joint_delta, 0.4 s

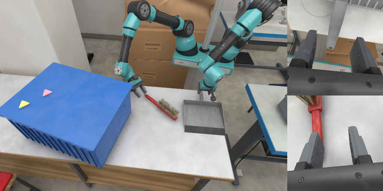R joints 27 45 92 61 51 44, 623 -356 829, 44 75 -49, 86 -51 0, 42. L joints -25 46 110 -12 45 49, 513 26 865, -25 -6 -97, 20 -98 0, 56. Camera 1353 -130 1668, -64 -19 -75, -30 96 1

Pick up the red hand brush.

R546544473606654405500 L515551520473429518500
